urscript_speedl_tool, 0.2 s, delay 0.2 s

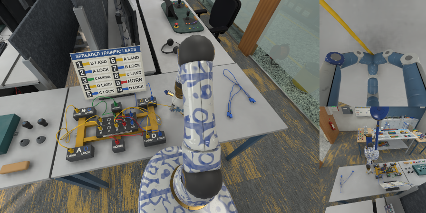R 113 758 511, 0 100 0, 89 0 45, 0, tips 0 -7 134, 6 5 135, -5 3 134. Base. Camera 1585, 0 81 58, 100 0 0

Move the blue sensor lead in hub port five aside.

speedl(in_tool([0.000, 0.000, 0.000, 0.00, 0.00, 0.00]), a=5)
rq_move(217)
set_thumb([0.000, -0.163, 0.102])
set_index([0.150, 0.090, 0.115])
set_middle([-0.150, 0.090, 0.115])
set_base([0.000, 0.000, 0.00])
